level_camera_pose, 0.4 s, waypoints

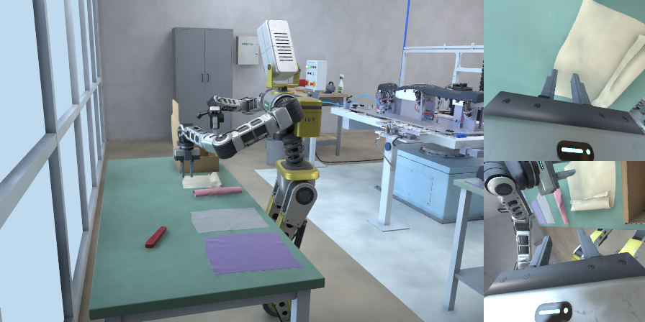R -123 369 2025, 8 58 -81, -4 82 58, 50. L -240 539 1858, 0 100 0, 96 0 26, 27. Base. Camera 580, 0 25 97, 100 -2 0
R469592756508558419496582558050 L440635715500600500596500526027 B500500500

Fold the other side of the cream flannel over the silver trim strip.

R469592756508558419495582557050 L439642719500600499599500516027
